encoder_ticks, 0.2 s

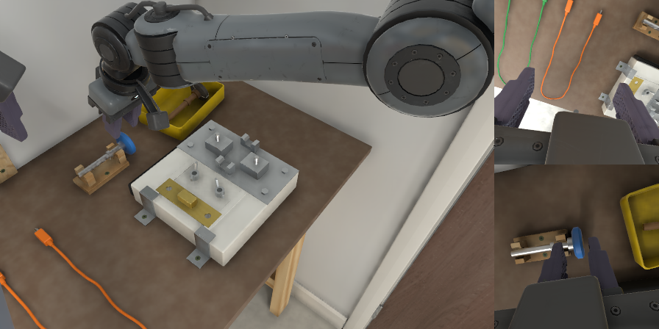R joints 32 -6 -11 46 6 -58 6, 664 -144 934, 36 0 -93, 0 -100 0, 28. L joints 25 -5 -20 90 4 -111 28, 548 90 1122, 10 2 -99, 21 -98 0, 94. Torso joints 651. Camera 188 128 1412, 39 -53 -75, -79 -62 2
2417,1983,1927,2575,2121,1383,2117,28,2337,1995,1816,3073,2099,789,2370,94,651

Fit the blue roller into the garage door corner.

2434,1979,1931,2516,2116,1425,2121,28,2337,1995,1816,3073,2099,789,2370,94,651
